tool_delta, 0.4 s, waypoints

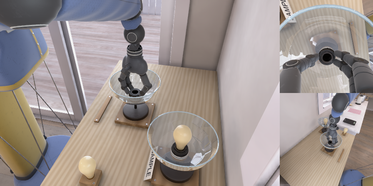R -26 568 720, -1 100 0, -82 -1 57, 43, tips 0 -33 177, 15 32 178, -15 32 179. Base. Camera 713, -1 63 78, 100 1 0

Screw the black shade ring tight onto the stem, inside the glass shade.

R501500501500500589485t500512497i500491498m500490498 B500500500
